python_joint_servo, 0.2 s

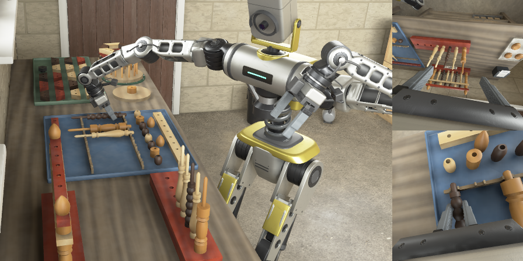R joints 68 77 -125 33 127 -85 -23, 160 -676 26, -44 24 -87, 49 87 0, 23. L joints -16 100 52 122 116 -81 4, 367 274 395, 41 -34 -85, 64 77 0, 110. Torso joints 395. Base. Camera 1392 913 918, -67 -61 -43, -69 72 6
right.servo_j([1.182, 1.339, -2.183, 0.577, 2.210, -1.488, -0.404])
right.gripper.move(0.023)
left.servo_j([-0.285, 1.748, 0.899, 2.125, 2.033, -1.414, 0.061])
left.gripper.move(0.110)
torso.move(0.395)
base.move(0.000, 0.000, 0.000)

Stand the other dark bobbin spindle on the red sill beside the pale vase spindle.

right.servo_j([1.312, 1.411, -2.172, 0.679, 2.082, -1.528, -0.345])
right.gripper.move(0.000)
left.servo_j([-0.285, 1.747, 0.899, 2.125, 2.032, -1.415, 0.061])
